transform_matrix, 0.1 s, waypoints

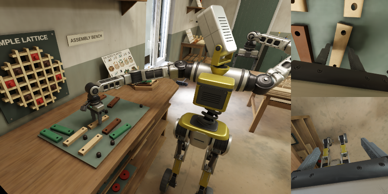R 378 -142 295, 0 0 -100, 0 -100 0, 110. L -374 578 40, 0 0 -100, 16 99 0, 48. Base. Camera -909 -13 632, 78 39 -49, 46 -88 3
right matrix: 1.000 0.000 0.000 0.378 0.000 -1.000 0.000 -0.142 0.000 0.000 -1.000 0.295; gripper: 0.110
left matrix: -0.988 0.157 0.001 -0.374 0.157 0.988 0.001 0.578 -0.001 0.001 -1.000 0.040; gripper: 0.048
base: 0.000 0.000 0.000

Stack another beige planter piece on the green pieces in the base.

left matrix: -0.987 0.163 -0.002 -0.374 0.163 0.987 0.001 0.578 0.002 0.000 -1.000 0.028
